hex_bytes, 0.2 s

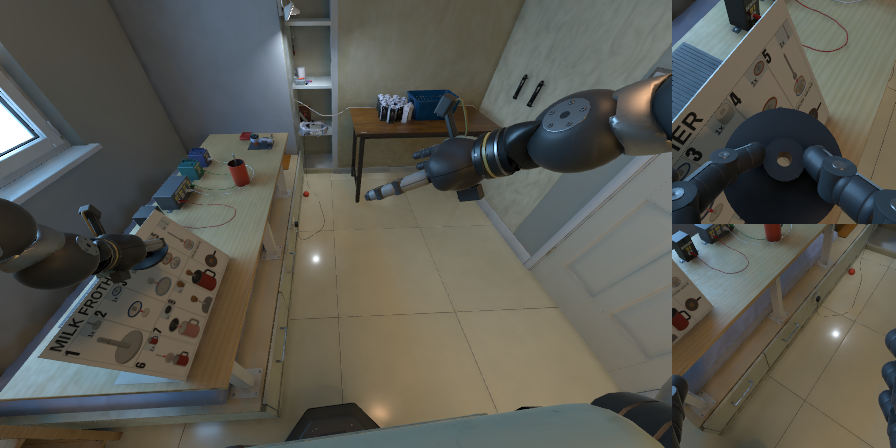R 122 243 360, -51 63 59, 76 0 65, 126, tips 0 -75 145, 23 74 147, 0 74 147, -23 74 147. L -453 415 323, -33 71 62, 89 1 46, 23, tips 0 22 145, 23 -80 144, 0 -19 146, -23 -80 144. Base. Camera 740, 0 71 70, 100 0 0

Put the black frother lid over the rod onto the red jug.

8037FB8028008008000008008008008008008008008008008008008008007FB802800800800EF280080080080080080080080080080080080086D6E8815
